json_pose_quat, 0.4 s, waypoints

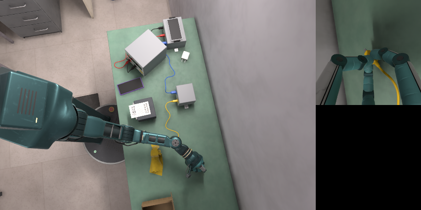R 687 -19 40, 65 -30 -70, -63 28 -72, 1, tips 0 2 143, 11 6 151, -11 6 151. Base. Camera 414 23 1253, -6 18 -98, 95 32 0
{"arm": {"position": [0.687, -0.019, 0.040], "rotation": [0.210, -0.500, 0.773, -0.329], "gripper": 0.001, "thumb": [0.000, 0.002, 0.143], "index": [0.011, 0.006, 0.151], "middle": [-0.011, 0.006, 0.151]}, "base": [0.000, 0.000, 0.000]}

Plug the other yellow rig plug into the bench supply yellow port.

{"arm": {"position": [0.687, -0.019, 0.052], "gripper": 0.027, "thumb": [0.000, 0.008, 0.140], "index": [-0.026, -0.012, 0.115], "middle": [0.026, -0.012, 0.116]}}
